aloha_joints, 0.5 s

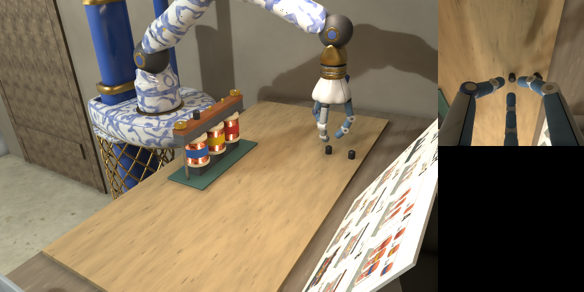R joints -8 46 8 73 -7 62 37, 612 123 69, 0 -1 -100, 94 -34 0, 27, tips 0 -21 146, 19 11 147, -19 11 147. Torso joints 531. Base. Camera 1045 -654 498, -66 60 -46, 70 71 -9
[-0.139, 0.796, 0.141, 1.275, -0.121, 1.084, 0.646, 0.19, 0.000, -0.021, 0.146, 0.019, 0.011, 0.147, -0.019, 0.011, 0.147, 0.531, 0.000, 0.000, 0.000]

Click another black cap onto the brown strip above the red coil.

[-0.135, 0.820, 0.137, 1.290, -0.123, 1.040, 0.642, 0.22, 0.000, -0.024, 0.146, 0.021, 0.012, 0.147, -0.021, 0.012, 0.147, 0.531, 0.000, 0.000, 0.000]
